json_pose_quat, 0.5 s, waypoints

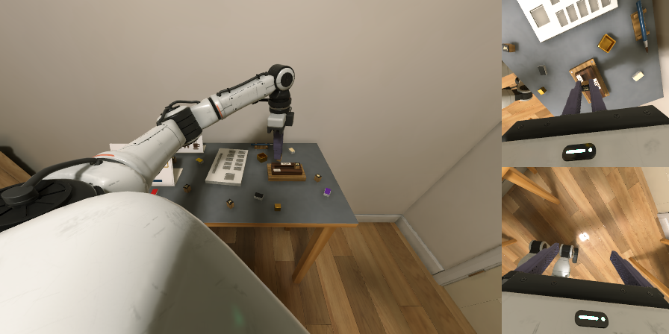R 360 -270 947, 0 0 -100, 0 -100 0, 128. L 559 344 884, 3 -8 -100, 90 44 -1, 19. Head 45 41. Camera 130 60 1262, 53 53 -66, 71 -71 0
{"right": {"position": [0.360, -0.270, 0.947], "rotation": [0.000, 1.000, 0.000, 0.000], "gripper": 0.128}, "left": {"position": [0.559, 0.344, 0.884], "rotation": [0.034, 0.530, 0.847, -0.027], "gripper": 0.019}, "head": [0.785, 0.720]}

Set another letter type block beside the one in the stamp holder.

{"right": {"rotation": [0.000, 1.000, -0.001, 0.000]}, "left": {"position": [0.598, 0.306, 0.854], "rotation": [0.040, 0.385, 0.922, -0.017], "gripper": 0.000}}
